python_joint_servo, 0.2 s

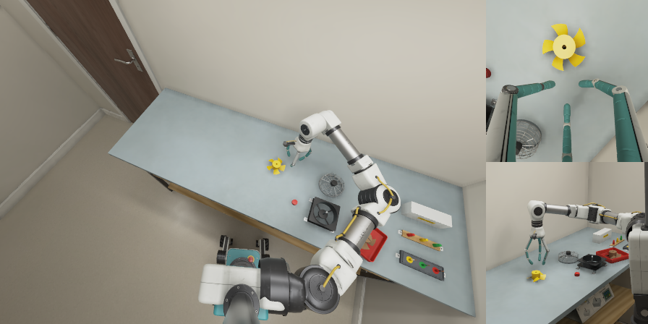R joints 88 48 -74 85 -96 100 -124, 597 -239 57, 0 0 -100, 94 -34 0, 58, tips 0 -35 199, 31 17 200, -30 18 199. Torso joints 279. Base. Camera 125 -3 934, 45 4 -89, 8 -100 0
arm.servo_j([1.543, 0.836, -1.289, 1.478, -1.674, 1.752, -2.171])
arm.gripper.move(0.058)
arm.move_thumb(0.000, -0.035, 0.199)
arm.move_index(0.031, 0.017, 0.200)
arm.move_middle(-0.030, 0.018, 0.199)
torso.move(0.279)
base.move(0.000, 0.000, 0.000)

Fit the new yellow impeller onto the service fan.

arm.servo_j([1.542, 0.806, -1.290, 1.500, -1.674, 1.755, -2.120])
arm.gripper.move(0.057)
arm.move_index(0.031, 0.018, 0.200)
